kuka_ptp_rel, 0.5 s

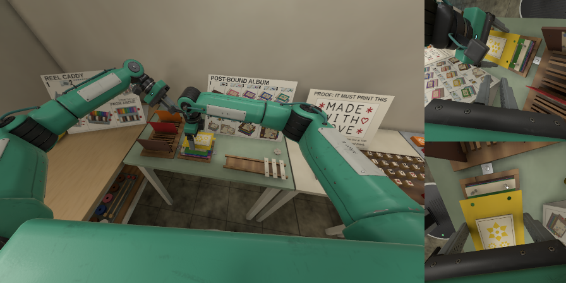R joints 80 3 -86 83 -101 92 -5, 560 110 893, 1 0 -100, 99 -11 1, 99. L joints 76 47 -72 81 124 -84 30, 632 206 993, -22 -69 -69, -5 71 -70, 18. Torso joints 606. Camera 133 7 1392, 64 4 -77, 6 -100 0

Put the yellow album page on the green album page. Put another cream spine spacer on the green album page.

R: PTP_REL {A1 -0.33, A2 -2.41, A3 -0.08, A4 -3.41, A5 0.47, A6 -0.09, A7 -0.89}
R: GRIP(94.0)
L: PTP_REL {A1 1.14, A2 1.37, A3 -1.30, A4 1.58, A5 -3.57, A6 3.35, A7 8.36}
